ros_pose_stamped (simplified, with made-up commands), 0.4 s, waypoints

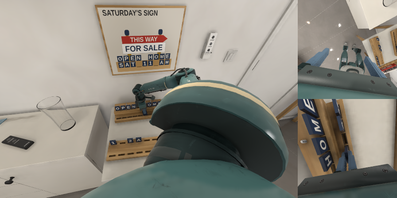R 389 -512 70, -12 -11 -99, -67 74 0, 7. L 383 164 541, 0 0 -100, 0 -100 0, 110. Base. Head -58 40. Camera 74 -72 650, 41 -65 -64, -85 -53 0
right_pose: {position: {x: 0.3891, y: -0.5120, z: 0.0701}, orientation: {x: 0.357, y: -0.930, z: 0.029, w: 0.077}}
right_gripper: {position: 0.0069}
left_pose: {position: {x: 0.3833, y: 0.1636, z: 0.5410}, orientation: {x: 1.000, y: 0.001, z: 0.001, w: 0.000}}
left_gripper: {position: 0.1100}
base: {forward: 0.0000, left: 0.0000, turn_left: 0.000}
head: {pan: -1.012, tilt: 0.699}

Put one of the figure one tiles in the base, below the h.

right_pose: {position: {x: 0.3874, y: -0.5130, z: 0.0621}, orientation: {x: 0.357, y: -0.933, z: 0.019, w: 0.044}}
right_gripper: {position: 0.0000}
left_pose: {position: {x: 0.3835, y: 0.1636, z: 0.5408}, orientation: {x: 1.000, y: 0.001, z: 0.001, w: 0.000}}
base: {forward: -0.0003, left: -0.0001, turn_left: 0.000}
head: {pan: -1.009, tilt: 0.698}
